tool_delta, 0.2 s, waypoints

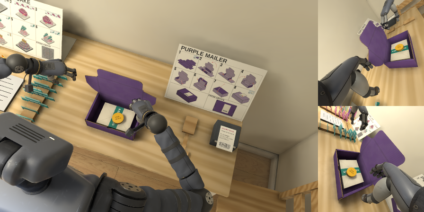R -2 1094 488, -6 99 12, -46 -14 88, 68, tips 15 5 125, 21 88 126, 4 88 126, -12 89 122, -28 90 108. L -323 1066 638, 16 98 14, -94 19 -27, 60, tips 15 -9 124, 23 -84 125, 6 -84 125, -10 -40 66, -21 -39 60. Base. Camera 1265, 8 89 44, 100 -9 0

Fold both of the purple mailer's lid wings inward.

R500500500500500500501t500500500i500500500m500500500r500500500l500500500 L520501496502507512501t500500500i500500500m500500500l500500500 B500500500
